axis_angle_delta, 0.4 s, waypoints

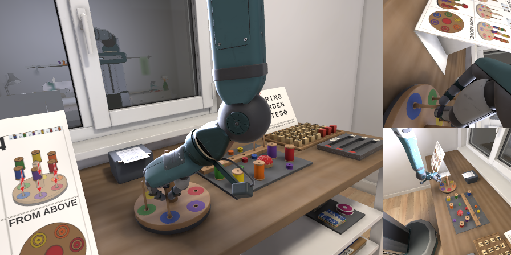R 491 307 76, 55 -11 -83, 33 94 9, 0, tips 14 38 124, 16 56 125, 6 44 70. Base. Camera 97 427 323, 87 -42 -26, -45 -89 -9

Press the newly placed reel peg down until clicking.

position: 0.0 0.0 0.0; rotation: 0.57 0.32 0.75 0.2; gripper: 0.7; thumb: 0.1 -0.7 0.0; index: -0.1 0.7 0.0; middle: 0.0 0.0 0.3
base: 0.0 0.0 0.0
